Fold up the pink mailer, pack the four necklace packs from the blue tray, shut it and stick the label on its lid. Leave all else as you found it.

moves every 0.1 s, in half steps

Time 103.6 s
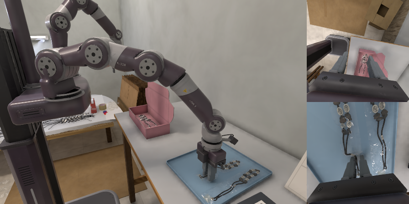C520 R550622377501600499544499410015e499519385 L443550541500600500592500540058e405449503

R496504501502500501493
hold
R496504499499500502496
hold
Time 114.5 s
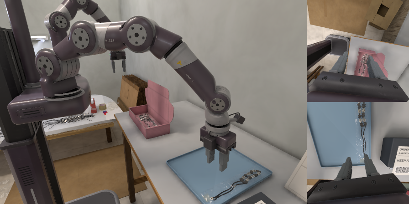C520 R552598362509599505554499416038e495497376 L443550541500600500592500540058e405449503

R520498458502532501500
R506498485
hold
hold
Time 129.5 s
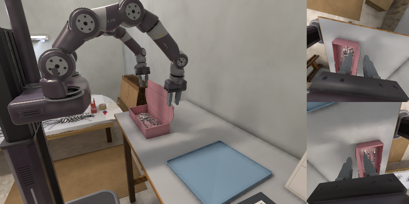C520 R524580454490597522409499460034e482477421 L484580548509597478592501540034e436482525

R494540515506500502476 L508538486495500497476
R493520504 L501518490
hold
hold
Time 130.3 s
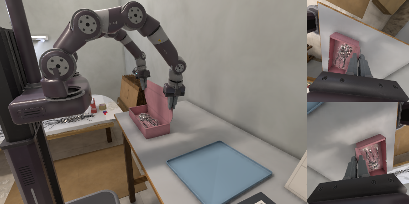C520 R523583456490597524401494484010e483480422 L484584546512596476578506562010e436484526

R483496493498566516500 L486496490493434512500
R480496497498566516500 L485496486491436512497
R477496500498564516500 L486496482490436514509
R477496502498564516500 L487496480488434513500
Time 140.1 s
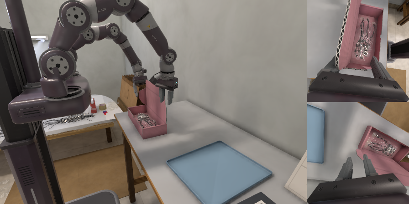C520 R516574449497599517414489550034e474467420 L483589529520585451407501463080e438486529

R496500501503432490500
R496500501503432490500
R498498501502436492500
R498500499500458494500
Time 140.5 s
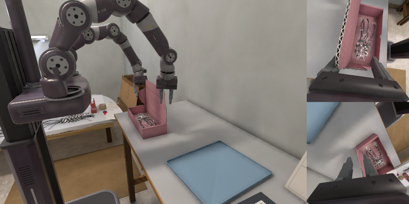C520 R515574450495599516400495502034e474468420 L483589529520585451407501463080e438486529

hold
hold
hold
R499520510509502505500 L499500498500500500488
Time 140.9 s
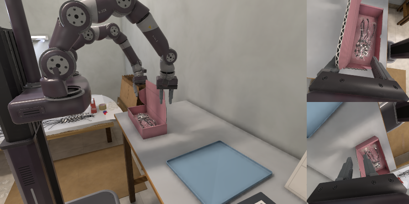C520 R515574450495599516400496495034e474468420 L483589529520585451407501463080e438486529

R498542522517502507500 L498500499501500498500
R499546520513500506500
R501534513506500502476 L498498499501500498500
R498518506
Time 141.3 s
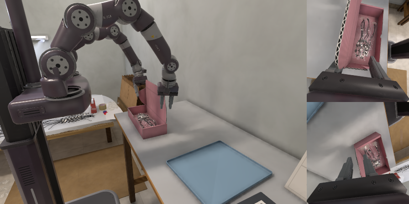C520 R516583454492597523400492495020e478475422 L483589529521585451407502463068e438486529

hold
hold
R497498497500504500500
R492498498500526506500
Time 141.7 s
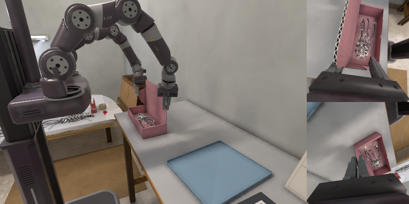C520 R515583454492597524400493496010e479475422 L483589529521585451407502463068e438486529

R487498501501550513500
R485496500500560515500
R484496500500562516500
R483496502497562518500
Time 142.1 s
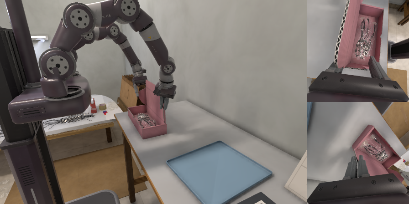C520 R512583455493596527408483536010e477474421 L483589529521585451407502463068e438486529

R482496506497562518500
R481498509498562516500
R480498511500562516500
R482496514499562518500
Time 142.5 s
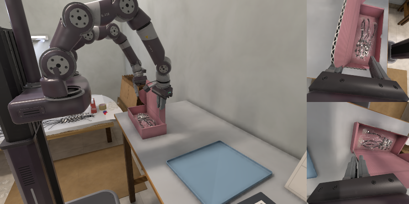C520 R509583457494596529437474573010e476472422 L483589529521585451407502463068e438486529

R483496516497562520500
R487498517497560520500
R489498518499560520500
R490496520499560520500
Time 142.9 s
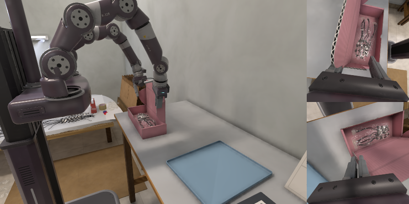C520 R506583461493595530480469593011e475471424 L483589529521585451407502463068e438486529

R493492519497558520519
R493472511495554517500
R492452498494548515527 L498498499501500498508
R497456481492550514500
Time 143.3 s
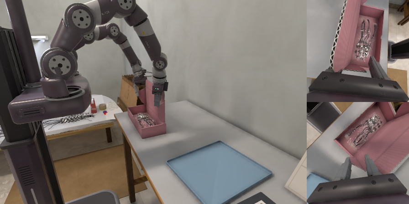C520 R505577463493595529521473594042e473467425 L483589529522584451407502463068e438486530

R504476464490556516506 L496498501
R509488457488560515500 L489498518
R515492460488562515500 L483498541
R535496476490562516500 L477498554
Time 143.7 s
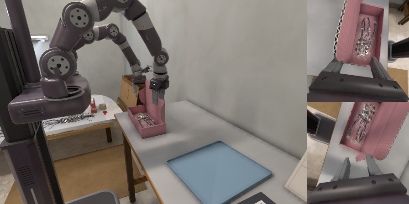C520 R507574455494597524562484577048e472463422 L481589534522584451407503463076e436487532

R558502491493562517500 L478498550
R571502498496562515500 L488500530
R567502497496558514500
R540500496498538508500 L499498498
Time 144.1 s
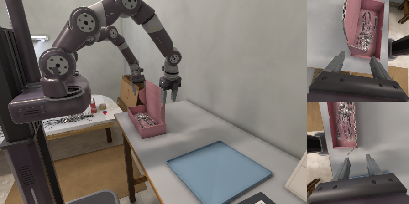C520 R521574454493597523590497542048e480470421 L478590541522584451407503463076e434489536

hold
R499498498
hold
R498504499 L502498501502500501476
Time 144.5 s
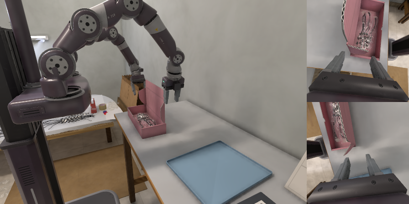C520 R522574454493597523593498537048e481470421 L478589541522584451407503463076e434489536

R494522500 L513498506505500503500
R491544502500502500500 L522496510511500505500
R494560500 L528496512513500506500
R495560503502500499504 L527496509512500503500
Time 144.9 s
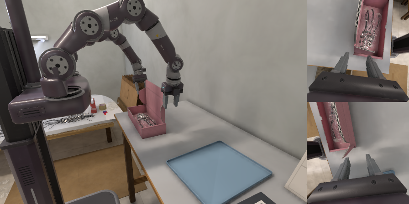C520 R521583455493597523593498536048e483475423 L482589543519588457407502463052e436489534

R477540515514500504500 L517496492
R459516530525500509500 L503498474500500500496
R454502533528500510500 L499498465494502498500
R459500530528500510494 L501498465489502495496
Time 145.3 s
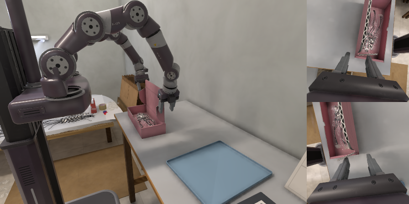C520 R515589460489592536593497536052e484479423 L484589539519588457407502464048e438488532

R469500531525500509500 L504498468489500495500
R479500534519500507496 L507500473491500495500
R485498533513500506500 L508500477494500498500
R488500530509500505487 L507498481496500499486
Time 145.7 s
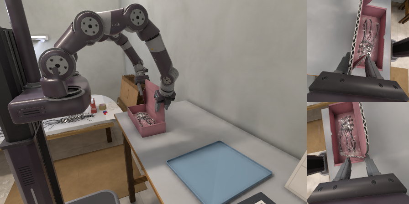C520 R510589467484586549593497536043e485482423 L486589534521585452407502464044e439489531

R497498520 L507498488
R500498515502498501480 L509502488502500501496
R503498513 L509504490
R501500511 L507506489
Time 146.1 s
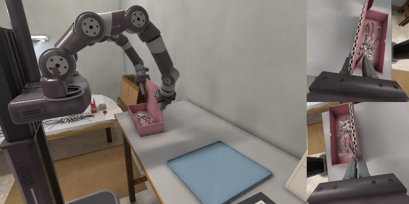C520 R511589469483585550593498535011e485483424 L488588534523583450407503463029e439490532

R499500510 L505506489
hold
hold
hold
R486500505 L498504485
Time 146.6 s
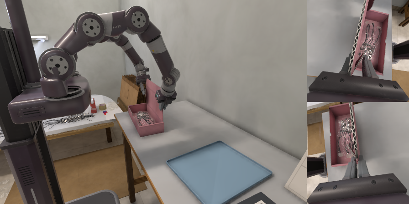C520 R511589469483585550593498536011e485483424 L488588535523583449407503463029e439491532

R477500500501500498521 L496504484505502503503
R471500499 L488504482
R471500499500498500538 L480506480505502503518
R473500499 L479506480
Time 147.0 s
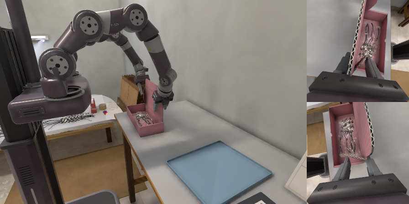C520 R507589467484585551594497535050e484481423 L486588533523583449407503463050e438489532

R475498500499498502518 L482506481507502504518
L488504484
R492498500 L492504492508502502500
R504494478 L489498518
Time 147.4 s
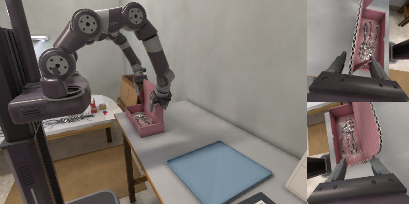C520 R505589466484584551594498534068e483480423 L484588532524583450407504463068e437488532

R515488452 L480492544508502500500
R522484433 L474486566509502498500
R522486435 L473486561
R513490458 L483490539502500499500
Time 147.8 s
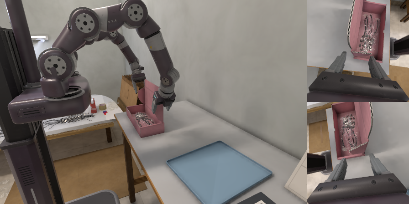C520 R509586455483584551594498535068e485478415 L479586544524585453407506464068e433488536

R505496483 L493496512
hold
hold
hold
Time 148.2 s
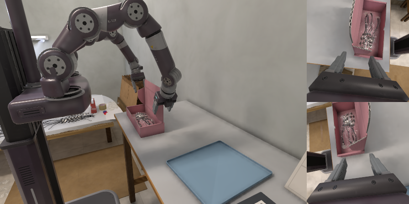C520 R510586453483585550593498536068e485478414 L478586546524585453407507464068e432487537

hold
R508504515495500497484 L504502499503500505484
R518508532489500495500 L512508501508498508500
R523510539486500496500 L518512503510498511500
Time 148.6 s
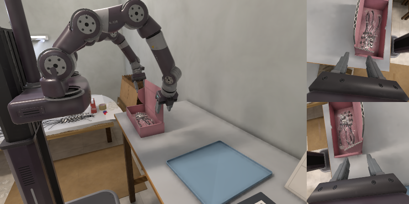C520 R512587457484587546593498536052e485479417 L480588546521587456407504463052e434488536

R515510537488500497500 L517510498508500510500
R490506537 L508504477503500505500
R467500537502500501494 L501500457496500499494
R462498533510500503500 L500498452491500495500
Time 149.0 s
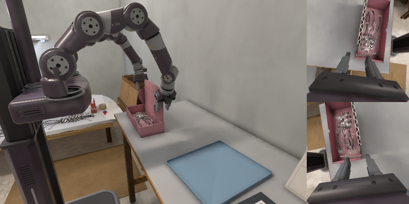C520 R510589466484589543593499536046e484480424 L482589540519588456407501464046e437488534

R470498533515500504496 L507498460489500495496
R483500533512500503500 L510500470491500495500
R492500529508500502487 L510500478492500498488
R499500518 L507500488
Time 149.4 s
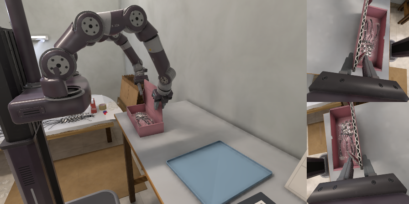C520 R507589472483585550593498536030e483482426 L484589535520584450407501464030e438489532

R504498507502500501490 L509498498498500499496
R508498502500500500490 L508498502
R506498500500500500490 L506498502
R504498499 L502498501
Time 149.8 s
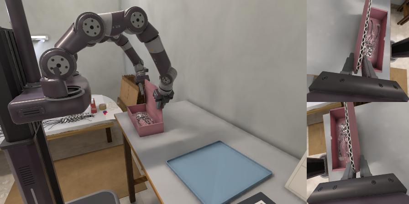C520 R508589473482585550593498536011e484483427 L486589535520584450407501464026e439490532

hold
R500498500500500500497
R497498497
R487498494 L497496497
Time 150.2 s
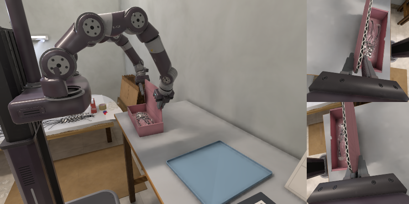C520 R508589473482585550593499536009e484483427 L486589536520584450407501464026e439490533

R478498490500500500523 L493496496500500500506
R476498489 L488498493
R476498489500500500536 L482498491500500500524
R478498490 L478498490
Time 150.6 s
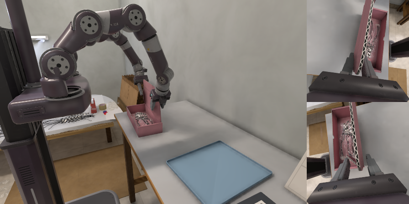C520 R504589471482585550593498536050e482481426 L483589535520584450407501464026e438489532

R482500491500500500518 L480498490501500498540
R487500494 L488498493503500497540
R496498493 L494498500503500497500
R510492470 L489492526503500495500
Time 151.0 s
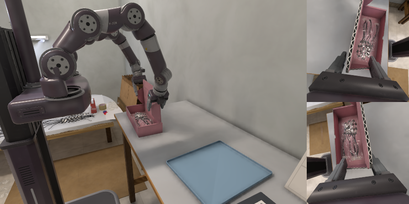C520 R502589470482585550593498536068e481480426 L481589535522584451407504464068e436487532

R521486446e505496483 L480486553504500493500e480494528
R524484432 L472484565506500493500
R522486435502500501500 L472486559506500493500
R513492458 L484490537
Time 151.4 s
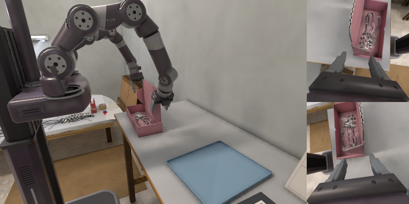C520 R507586457482584550593498536068e484478417 L476586547527585454407510464068e431486538

hold
hold
L499500498
R495500497500500500460 L501492498502500501462
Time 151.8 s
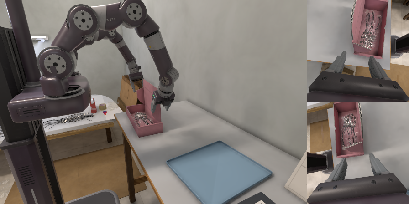C520 R507586456482585550593498536067e484478416 L476586548527585455407510464068e430486539

R478508488500500500460 L516456500514498502500
R460516481500500500460 L533418501526498505500
R449520476500500500473 L533400494535498507500
R446522477 L526402486539496508500
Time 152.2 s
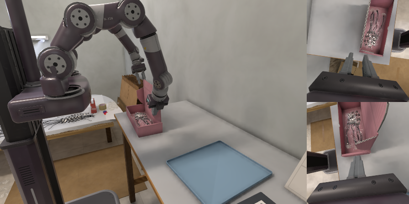C520 R499590453482585550593498536000e483478415 L482570548524593473407514465030e430472529

R440526492497504495500 L519408474541496509500
R434532507496508493500 L516420463541498509500
R430534512494508492500e467514529 L518452434531498506500
R432536513496508493500e469516531 L521484406520498503500
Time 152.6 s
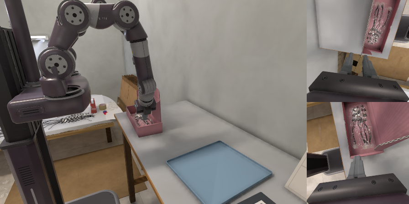C520 R485597454489587548595495532000e477480418 L486556537519598499407518467030e428457512

R440544515496506493500e467530530 L523498390514498502500e510482430
R455546515498504493500e472538528 L521498398512500503500e514484442
R472536511e486532521 L513498435506500502500
R491524504500502500500e498524508 Le503502490
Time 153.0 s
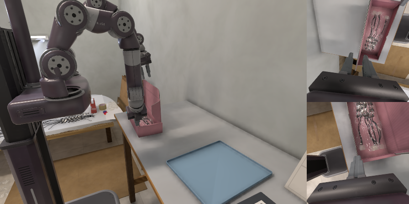C520 R477606457493588547595492529000e472487424 L490556520518598506407519468030e430454499

R499516502 L499500498
R500514500
R498510499
hold
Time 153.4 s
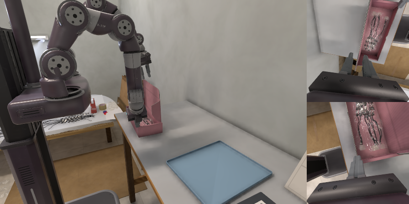C520 R477608457493588548595492529000e472489424 L490556520518598505407519467030e430454499

hold
hold
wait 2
L498498499
hold
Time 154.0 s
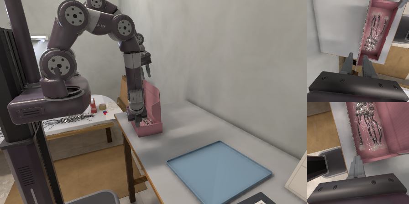C520 R477608457493588548595492529000e472489424 L490557520518598505407519467030e430454499

L500498500
hold
hold
L501544504499498504490
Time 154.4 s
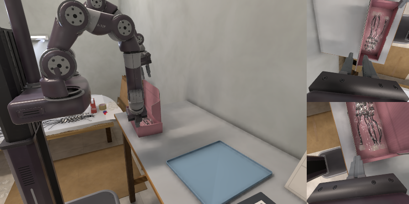C520 R477608457493588548595492529000e472489424 L490557520518598505407519467030e430455499

L506584508498496508500
L505568505498498508500
L501524502
R497504497
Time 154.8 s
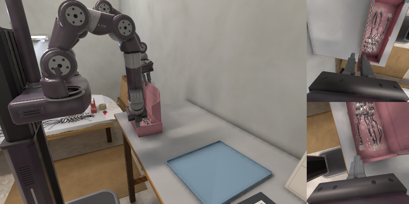C520 R477608457493588548595492529000e472489424 L491569522514599504407514466020e438462502

hold
hold
L501500498500500500480
L501504498
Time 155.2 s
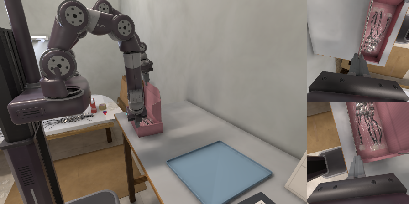C520 R477608457493588548595492529000e472489424 L491568521514599504407514466003e437462502

L499506498503500490500
L495508495510500470500
L492508500517498459500
L492508500514498464500
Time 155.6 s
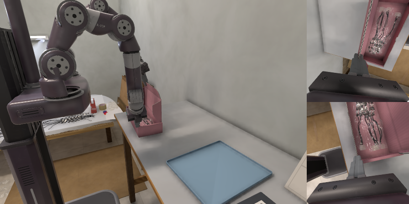C520 R477608457493588548595492529000e472489424 L489569521533593512412535468002e433459501

L499508496507498473500
L501508498506498479500
L494510509505496481500
L493506512505492481500
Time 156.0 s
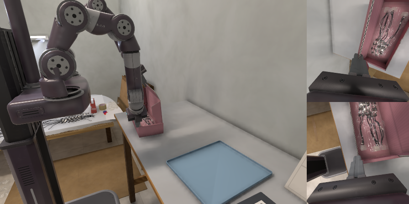C520 R477608457494588548595491529000e472489424 L489569519547587515418550472002e431458500

L495506509509492473500
L494508507513494458500
L491510504516494448500
L489512501517494445500
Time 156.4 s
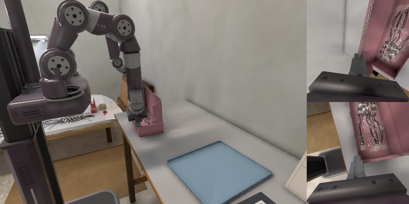C520 R478608457494588548595491529000e472489424 L487571520571566524438575478002e433463501

L492512500519496445500
L494510500518496447500
L494508500514496454500
L494502500509496473500
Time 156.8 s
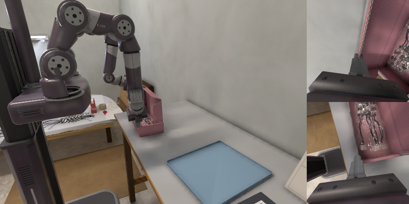C520 R478608457494588548595491529000e472489424 L486573519588536530466593488002e441483504

L494492500502496494518
L488474497494496515500
L479460494488498530500
L472456490486498536500
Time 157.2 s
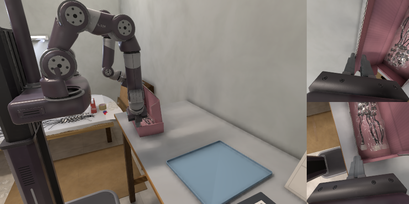C520 R478608457493588548595492529000e472489424 L483567518582549529454587483020e436473502

L479458492485498540540
L494464498483500547540
L509468505480498553523
L516472509476494550500
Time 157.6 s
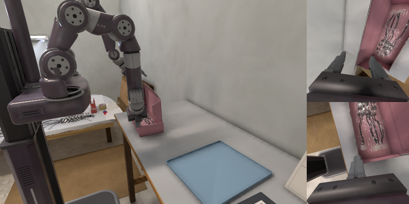C520 R478608457494588548595491529000e472489424 L483560518560577521428564472072e423454497

L518476509478490542500
L517484515483488531500
L515490514488486520500
L514496510489486511500
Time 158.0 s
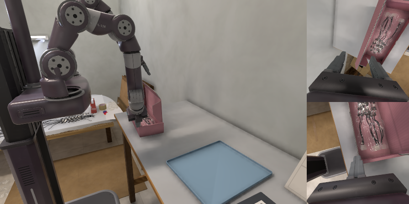C520 R478608457494588548595491529000e472489424 L487558521542589516421545458072e423450497

L514498510487486511500
L515498512486486513500
L524496519484476521500
L531494523481470526500
